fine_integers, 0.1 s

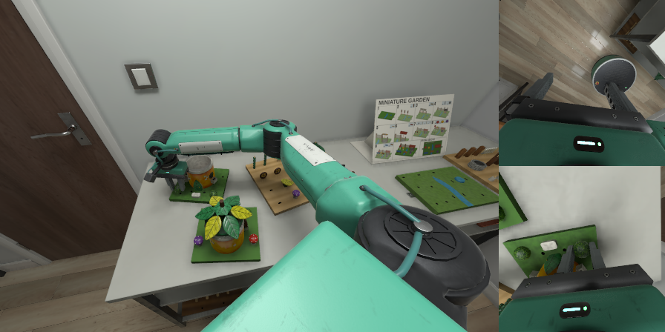R 669 -122 53, 0 0 -100, 67 74 1, 30. L 359 503 314, 0 0 -100, 0 -100 0, 110. Base. Head -38 42. Camera 120 -50 600, 58 -46 -67, -61 -79 0
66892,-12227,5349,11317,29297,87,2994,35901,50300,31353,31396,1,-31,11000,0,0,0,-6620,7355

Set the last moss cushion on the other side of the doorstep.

66876,-12294,4937,11308,29292,92,1916,35908,50324,31340,31399,2,-39,11000,4,-1,-2,-6617,7355
